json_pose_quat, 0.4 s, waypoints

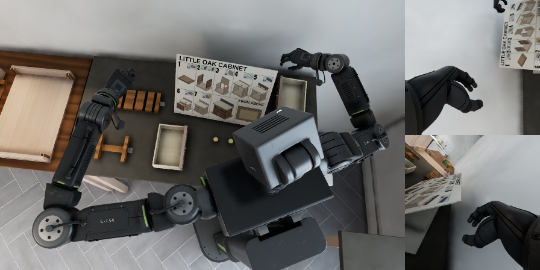R 491 -364 1126, 35 18 -92, 66 65 38, 26, tips 12 20 104, 20 59 105, 5 58 105, -8 33 55, -18 33 50. L 523 268 1308, 70 -1 -71, -35 87 -35, 28, tips 13 -19 105, 20 -60 106, 5 -59 105, -8 -34 55, -18 -33 50. Base. Camera 0 189 2087, 31 -12 -94, -33 -94 1
{"right": {"position": [0.491, -0.364, 1.126], "rotation": [0.128, 0.388, 0.899, 0.157], "gripper": 0.026, "thumb": [0.012, 0.020, 0.104], "index": [0.020, 0.059, 0.105], "middle": [0.005, 0.058, 0.105], "ring": [-0.008, 0.033, 0.055], "little": [-0.018, 0.033, 0.050]}, "left": {"position": [0.523, 0.268, 1.308], "rotation": [0.367, -0.236, 0.894, -0.100], "gripper": 0.028, "thumb": [0.013, -0.019, 0.105], "index": [0.020, -0.060, 0.106], "middle": [0.005, -0.059, 0.105], "ring": [-0.008, -0.034, 0.055], "little": [-0.018, -0.033, 0.050]}, "base": [0.000, 0.000, 0.000]}

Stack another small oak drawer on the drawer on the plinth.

{"right": {"position": [0.425, -0.443, 0.995], "rotation": [0.132, 0.291, 0.934, 0.161], "gripper": 0.025, "thumb": [0.013, 0.020, 0.105]}, "left": {"position": [0.522, 0.268, 1.308], "gripper": 0.027, "thumb": [0.012, -0.020, 0.104], "index": [0.020, -0.060, 0.105]}}
